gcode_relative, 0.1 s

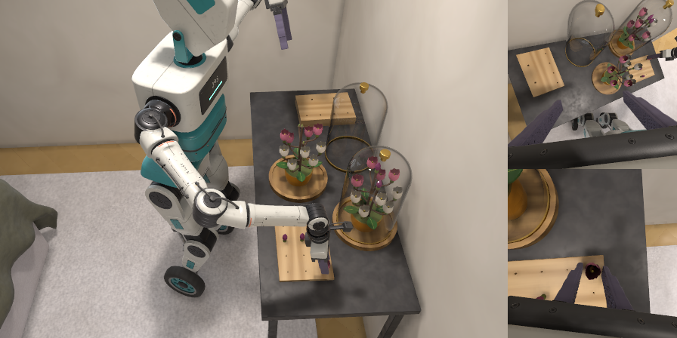R 624 -270 56, 20 4 -98, 19 -98 0, 40. L 281 325 445, 33 -27 -90, 18 -92 34, 128. Base. Camera 677 -1008 1336, -24 61 -75, 93 36 -1

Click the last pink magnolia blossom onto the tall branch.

T1 G91 G1 X0.0 Y0.0 Z-3.2 A0.0 B0.1 C0.0 S36.9
T2 G91 G1 X0.0 Y0.0 Z0.0 A0.0 B0.0 C0.0 S127.8
